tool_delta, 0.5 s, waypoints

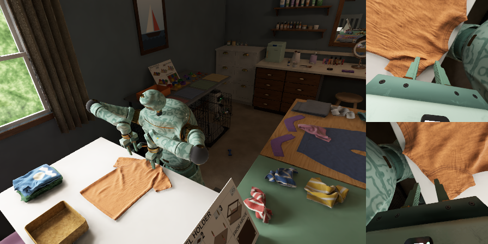R -379 852 1155, 11 99 2, -67 9 -74, 36. L -213 845 1005, -5 99 10, 46 -7 89, 36. Base. Camera 920, -3 49 87, 100 6 0

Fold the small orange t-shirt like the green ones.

R491510495499500511504 L516469489507503486506 B500500500
